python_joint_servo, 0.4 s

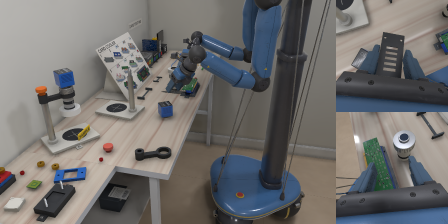R joints 8 -12 125 48 -93 117, 412 -94 105, 31 71 -63, 92 -40 0, 68. L joints 11 -7 129 25 -96 129, 461 198 113, 47 -33 -82, -71 -69 -13, 51. Torso joints 706. Base. Camera 387 1491 646, 7 -89 -45, -100 -7 -2
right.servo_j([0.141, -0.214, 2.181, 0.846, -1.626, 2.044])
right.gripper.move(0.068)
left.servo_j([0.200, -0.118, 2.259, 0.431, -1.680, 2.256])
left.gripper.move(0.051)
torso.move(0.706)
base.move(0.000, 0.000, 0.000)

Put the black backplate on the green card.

left.servo_j([0.087, -0.094, 2.219, 0.541, -1.772, 2.144])
left.gripper.move(0.045)
